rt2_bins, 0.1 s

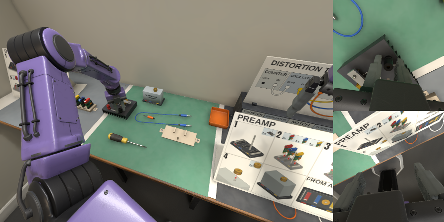R 477 -107 385, 0 0 -100, 0 -100 0, 94. L 420 588 61, -1 0 -100, -87 49 0, 27. Base. Head 36 46. Camera 116 48 623, 56 41 -72, 59 -81 0

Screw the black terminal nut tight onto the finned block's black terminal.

0 128 128 128 128 128 128 0 128 128 128 127 129 170 181 128 128 128 128 128
